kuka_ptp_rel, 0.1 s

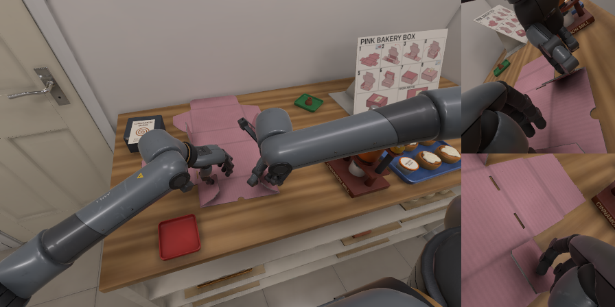R joints 79 83 -97 136 73 -75 148, 443 -209 909, -11 42 -90, 24 -87 -43, 28, tips 17 16 107, 27 78 110, 6 43 75, -13 40 67. L joints 40 30 -53 111 51 -59 2, 500 -97 915, 5 -13 -99, -34 93 -14, 35, tips 17 -22 123, 26 -73 125, 6 -73 124, -15 -74 121. Torso joints 666. Base. Head -17 47. Camera 128 -23 1420, 65 -19 -73, -29 -96 0

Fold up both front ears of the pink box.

R: PTP_REL {A1 0.65, A2 1.75, A3 0.58, A4 0.32, A5 0.96, A6 -0.95, A7 -1.45}
R: GRIP(27.3)
R: SET_index({index_x 0.1, index_y -1.3, index_z -0.8})
L: PTP_REL {A1 0.99, A2 1.65, A3 1.66, A4 0.30, A5 5.74, A6 -0.64, A7 -4.73}
L: GRIP(35.6)
L: SET_thumb({thumb_x 0.4, thumb_y 1.0, thumb_z 0.1})
